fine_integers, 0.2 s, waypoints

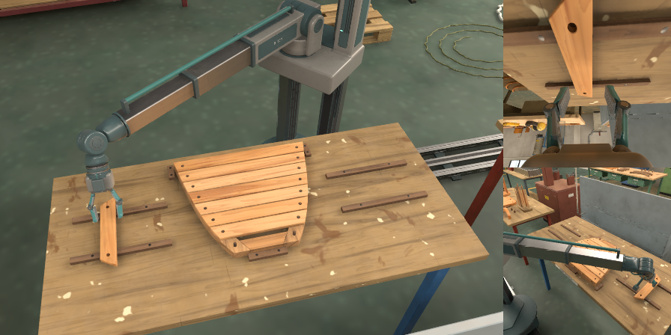R 1065 -27 78, 34 38 -86, -75 67 0, 60. Base. Camera 1467 807 1156, -55 -41 -73, -59 81 0
106532,-2741,7837,-10739,24042,3000,6021,0,0,0

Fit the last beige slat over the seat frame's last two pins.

107293,-3674,7637,-10936,23973,3075,6021,-6,4,-4
